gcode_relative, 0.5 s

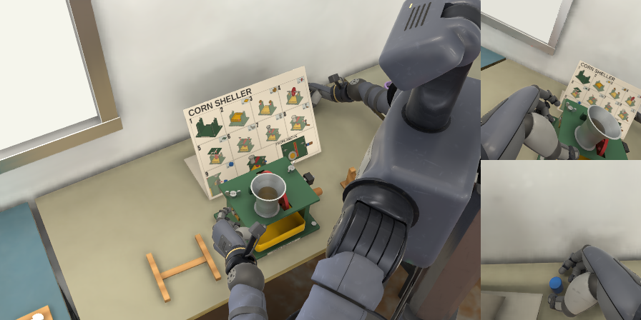R 442 -565 823, 53 53 -67, 70 -71 0, 23, tips 15 20 124, 15 74 125, 6 43 74, -10 40 66, -21 39 60. L 349 68 1042, -8 -86 -50, -100 9 -1, 54, tips 14 0 125, 15 -94 126, 6 -44 74, -10 -41 66, -21 -39 60. Base. Camera 65 708 2071, 27 -59 -76, -90 -43 1

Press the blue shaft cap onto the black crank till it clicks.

T1 G91 G1 X3.4 Y2.4 Z-7.7 A0.0 B0.0 C0.0 S0.0
T1 M100 (thumb) 0.8 11.6 -2.6
T1 M100 (index) 1.9 -12.5 -2.4
T1 M100 (middle) 0.4 -0.1 -2.1
T1 M100 (ring) -0.7 0.0 -2.5
T1 M100 (little) 0.1 0.4 -1.6
T2 G91 G1 X0.0 Y0.0 Z0.0 A0.0 B0.0 C0.0 S53.7
